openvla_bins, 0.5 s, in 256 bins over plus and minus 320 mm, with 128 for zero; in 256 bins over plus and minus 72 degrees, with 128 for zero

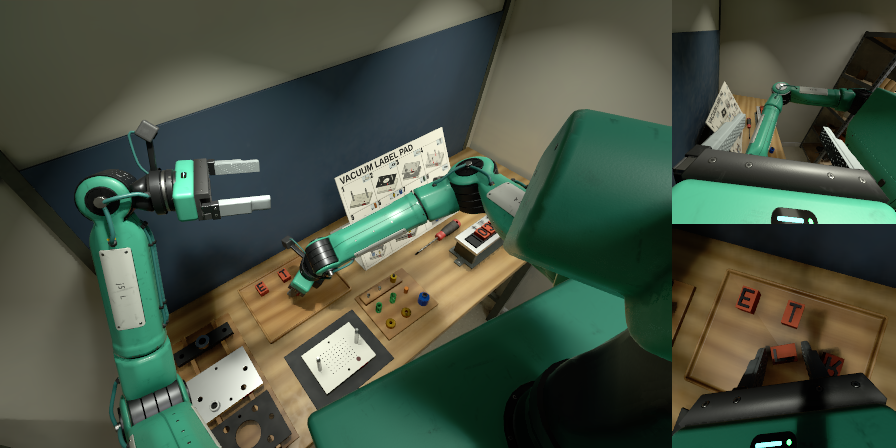R -112 174 954, -39 47 79, 42 -68 61, 50. L -129 -67 547, 95 -13 30, 31 59 -75, 110. Camera 1696, -2 -68 -73

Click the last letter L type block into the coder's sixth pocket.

128 125 125 128 128 128 46 128 128 128 128 128 128 255
